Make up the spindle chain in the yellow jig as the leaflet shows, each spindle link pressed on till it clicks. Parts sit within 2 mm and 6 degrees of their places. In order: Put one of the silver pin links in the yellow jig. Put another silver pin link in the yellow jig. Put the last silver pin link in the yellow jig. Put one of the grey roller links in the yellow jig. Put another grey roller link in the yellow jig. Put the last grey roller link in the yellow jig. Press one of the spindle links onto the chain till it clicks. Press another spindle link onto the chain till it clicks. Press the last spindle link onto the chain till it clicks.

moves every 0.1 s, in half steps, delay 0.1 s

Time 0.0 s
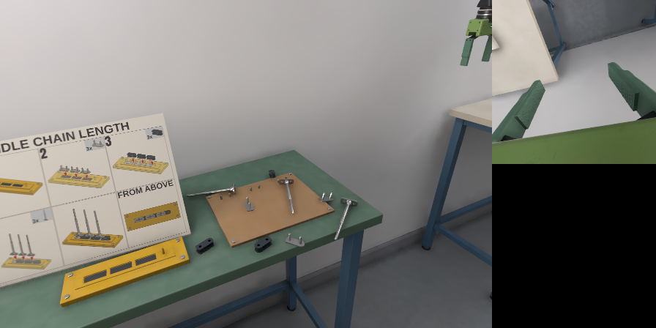C529 R709565535500600500407500463104e724435442

hold
B500503504
B500511513
B500523526
B500536540
B502546552
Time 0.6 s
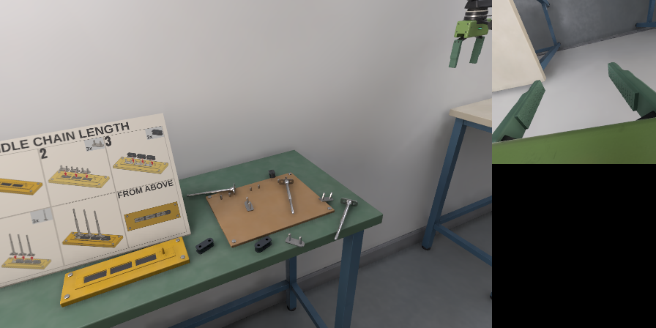C529 R690565530500600500409500458104e714435439

B504554560
B506559567
B510563571
B514563573
B516562571
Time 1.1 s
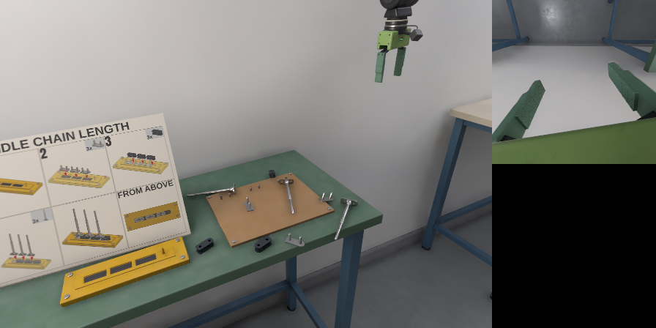C529 R597565494500600500424500435104e641435410

B518557567
B520550561
B519541552
B516532541
B512522529
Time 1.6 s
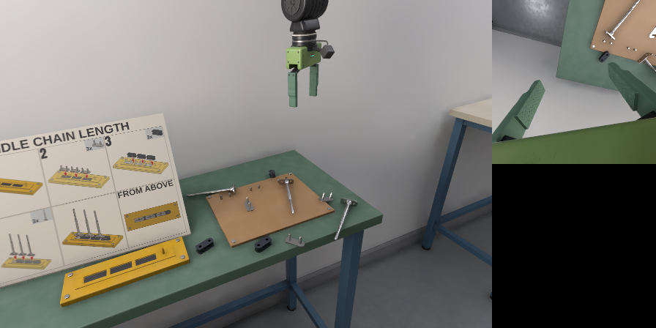C529 R533565457500600500438500422104e596435386

B506512516
hold
hold
hold
hold
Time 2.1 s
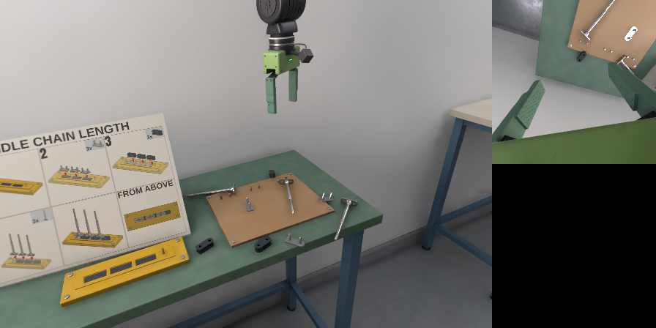C529 R521565449500600500441500419104e583435377

hold
hold
hold
hold
R500504500
R500512500e500512500
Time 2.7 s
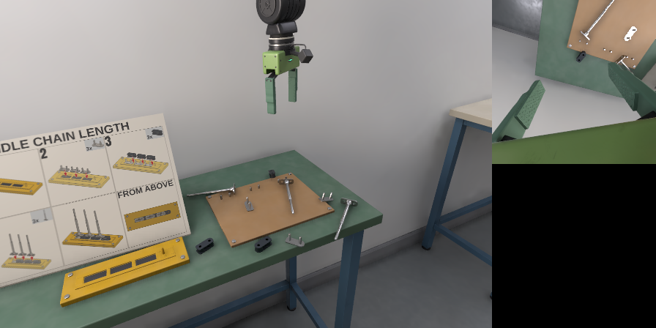C529 R521565448500600500441500419104e583435377

R500526500e500526500
R500538500e500538500
R500548500e498544501
R500552500e497548502
R500548500e498544501
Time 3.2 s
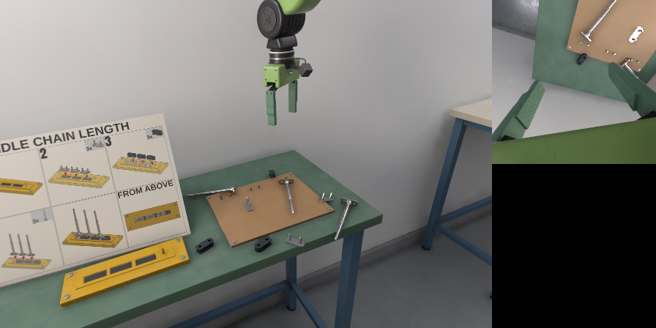C529 R521574448500600500441500419104e583442378

R500542500e500542500
R500540500e500542500
R500542500e500542500
R500540500e500540500
R500540500e500540500
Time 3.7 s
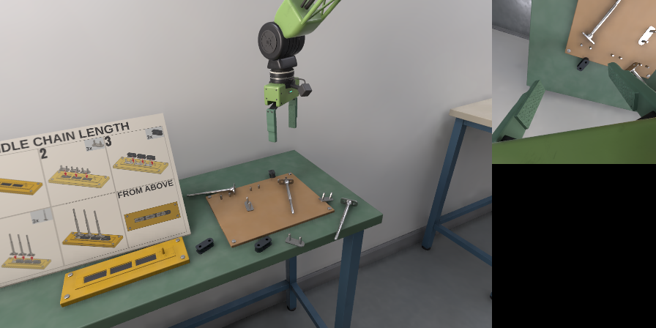C529 R521586448500600500441500419104e583454378

R500540500e500540500
R500540500e500540500
R500536500e502538499
R500540500e500540500
R500538500e502538499
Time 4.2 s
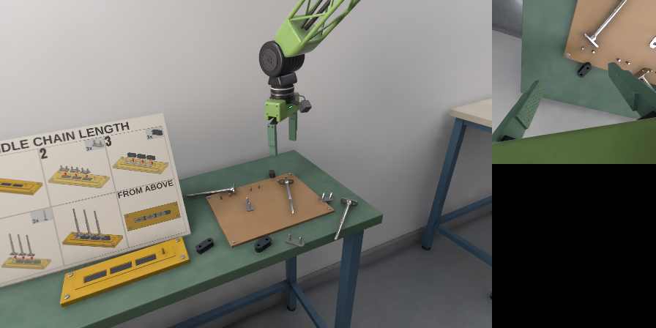C529 R521596448500600500441500419104e583465378

R500528500e502534496
Re502518496
hold
hold
hold
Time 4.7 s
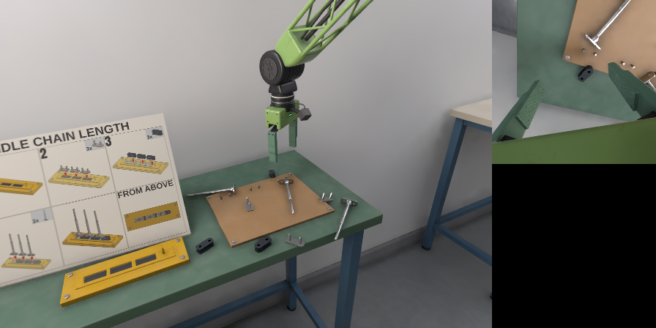C529 R521601448500600500441500419104e583471377

hold
R513506479499506503500
R529512457497514507460
R546516433493524512460
R557522416490536517460
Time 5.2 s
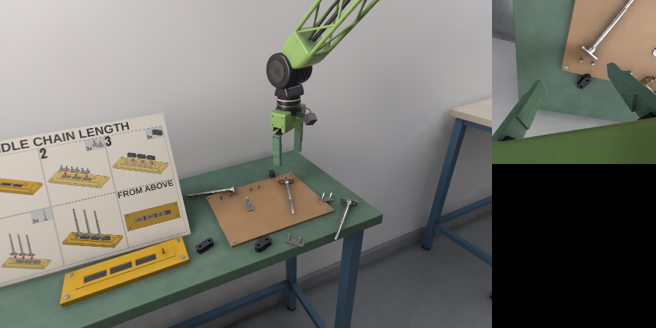C529 R526603440495600498433495425089e587465375

R563524404487544521460
R565524400486546522471
R560526411483540518500
R549526426486532515500
R535528448490520509500
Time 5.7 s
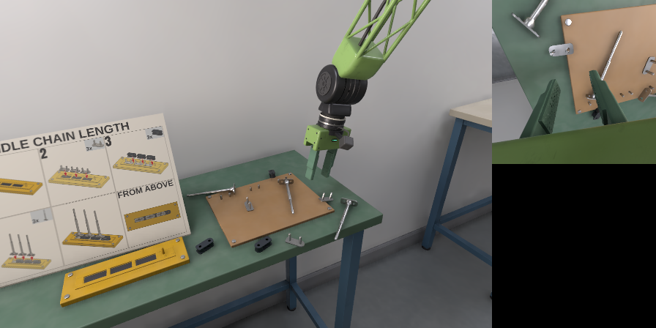C529 R541609418478597492415477454046e597455370

R522526468495510503500
R510518486
hold
hold
hold
R498516501497502499494
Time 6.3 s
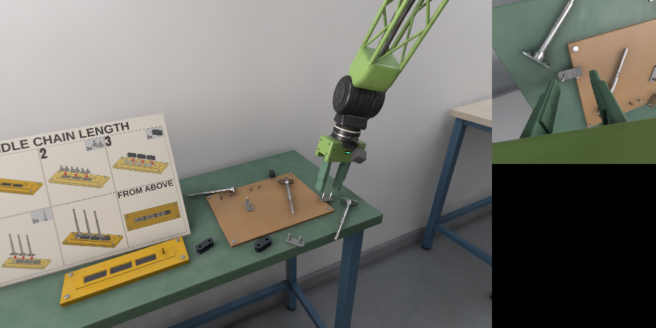C529 R545614412474596491412473460046e598454370

R499532503496502498500
R499540503
R500532500
R500518500
hold
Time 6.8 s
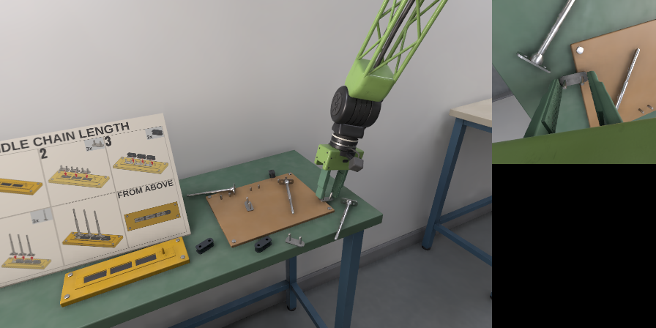C529 R544621412475596489412473462040e595459375

hold
R500500500500500500481
hold
hold
hold
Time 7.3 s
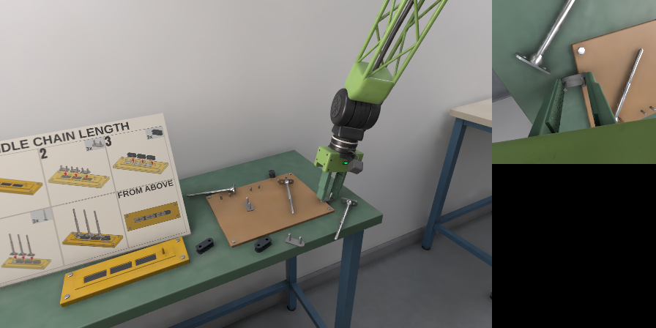C529 R544621413475596489412473462030e595460375

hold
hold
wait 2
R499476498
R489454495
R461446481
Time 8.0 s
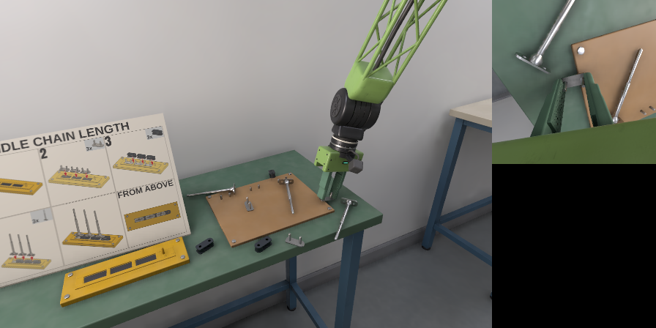C529 R544620413475596489412473462030e596458374

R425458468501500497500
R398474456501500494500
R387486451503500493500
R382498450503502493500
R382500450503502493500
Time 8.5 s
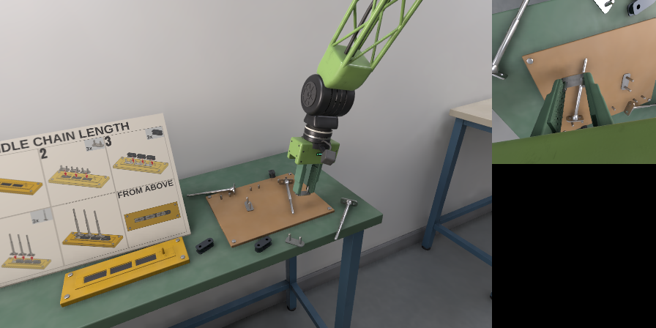C529 R524610404479597490411477461030e586455362

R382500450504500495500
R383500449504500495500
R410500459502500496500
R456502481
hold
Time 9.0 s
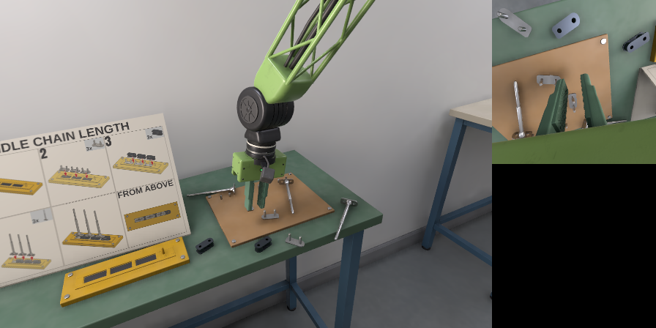C529 R495610391485599493409483461021e568462350

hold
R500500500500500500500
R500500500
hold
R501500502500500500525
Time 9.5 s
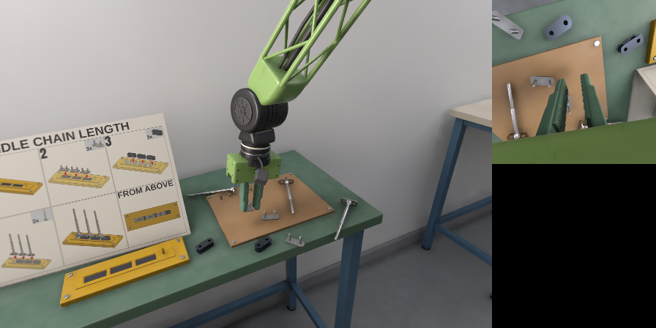C529 R493610391485599493409483461021e567463349

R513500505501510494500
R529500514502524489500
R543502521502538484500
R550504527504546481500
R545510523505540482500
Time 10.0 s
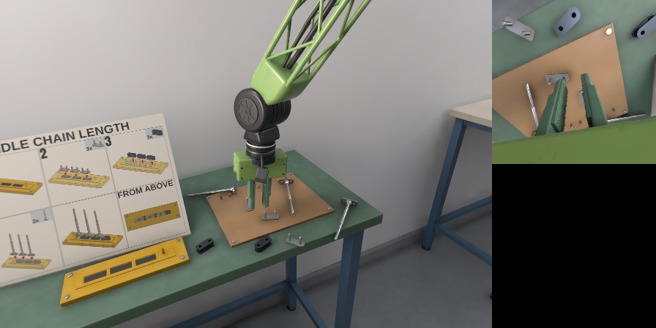C529 R500611394492600497402492481028e568462350

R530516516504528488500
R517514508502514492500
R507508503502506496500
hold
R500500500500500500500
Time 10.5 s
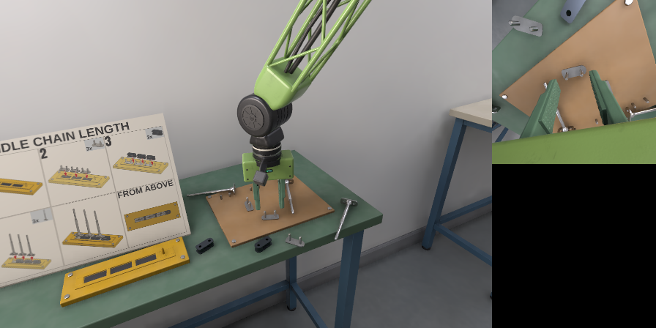C529 R506613397500600500400500499046e568463352

hold
R500500500500500500494
R499512498
R499528498
R500536500
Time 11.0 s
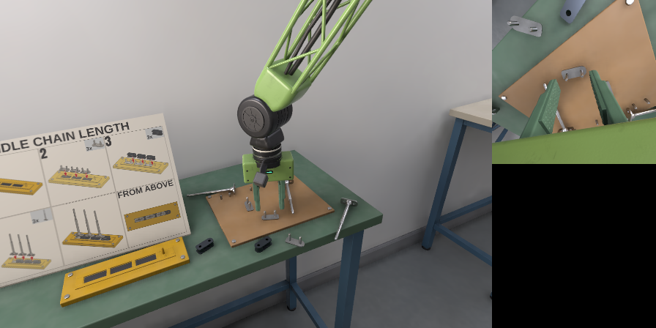C529 R506616397500600500400500499046e567465352

R500534500
R500520500
hold
hold
R500500500500500500481
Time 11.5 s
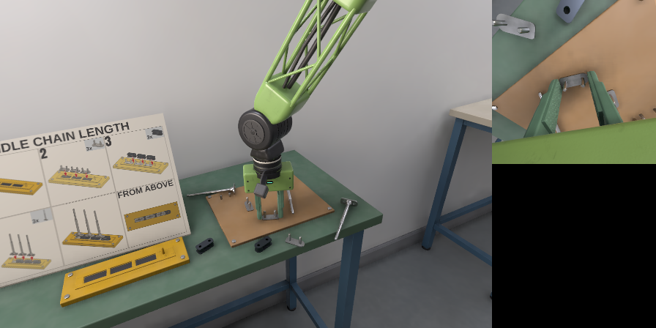C529 R506621397500600500400500499040e565468354

hold
hold
hold
hold
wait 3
R497476499500498500500
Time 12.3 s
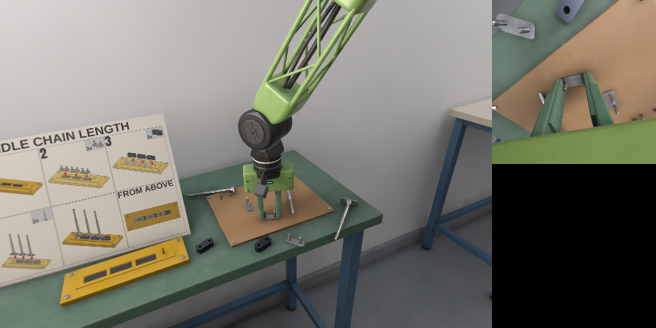C529 R506621397500600500400500499030e565468354

R491452497500494500500
R468448485500476500500
R444464475500456500500
R428480469500432500500
R424488467500416500500
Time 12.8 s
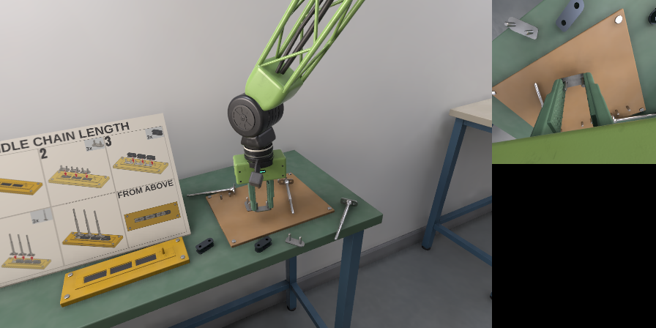C529 R500612394500600500402500481030e565464349

R423496468500410500500
R422500466500408500500
R423500465500408500500
R423502465498408501500
R424500467498408501500
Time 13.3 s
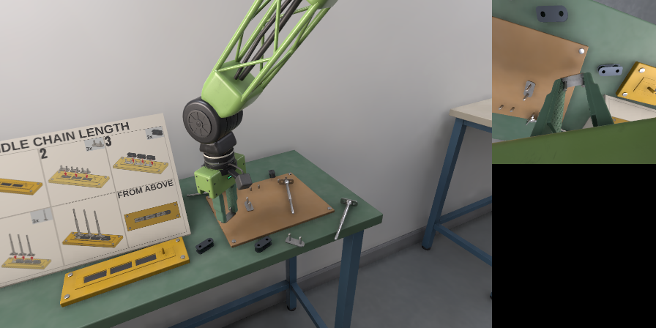C529 R479610385501600500447500415030e555471342

R424500467500408500500
R422500466501408502500
R422500466501408502500
R424502467500408500500
R424502467498410501500
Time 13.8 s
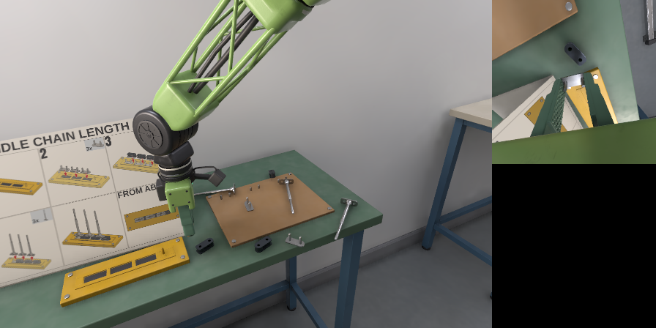C529 R459610376500600500529500404030e544480335

R427500467498412501500
R427498467501412502500
R427502467501412502500
R425502468500412500500
R425502468500414500500
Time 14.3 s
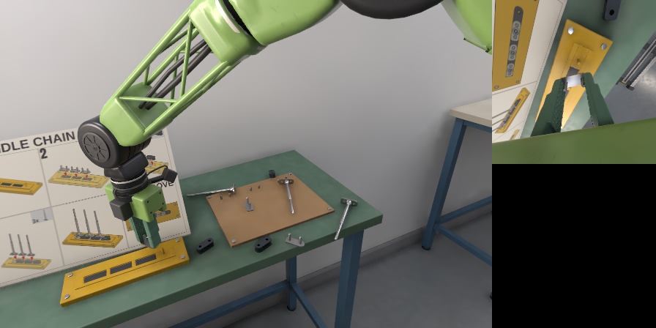C529 R439610367500600500590500456030e534492330

R425502468498414501500
R427502467499418503500
R428510469501436502500
R434516470501456502500
R456530481500476500500
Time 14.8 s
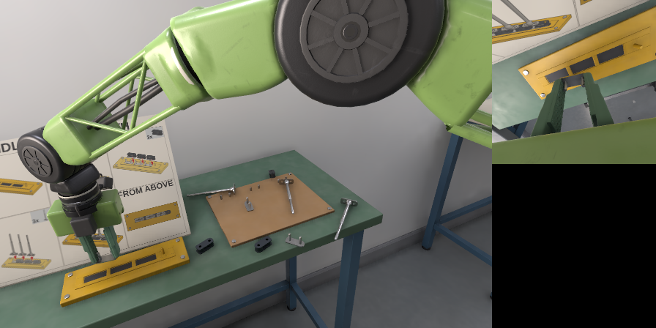C529 R418611358500600500595500531030e521513323

R480536492
R494524499
hold
R500500500
hold
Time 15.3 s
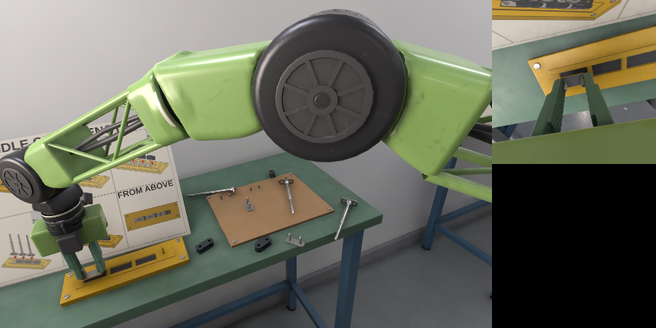C529 R413617356500600500593500538030e518519323

hold
hold
R501504504
R500510507
R501514504
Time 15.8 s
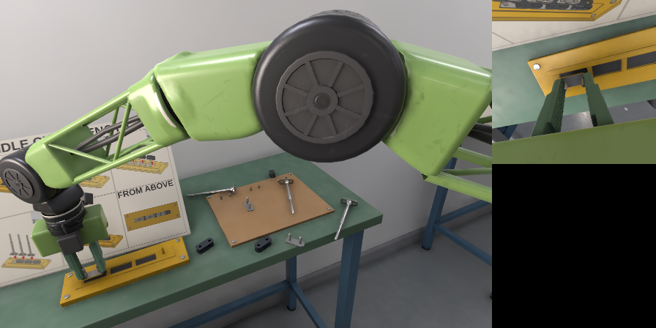C529 R413618357500600500593500538030e518520323

R501514502
R500508500
hold
hold
R500500500500500500510
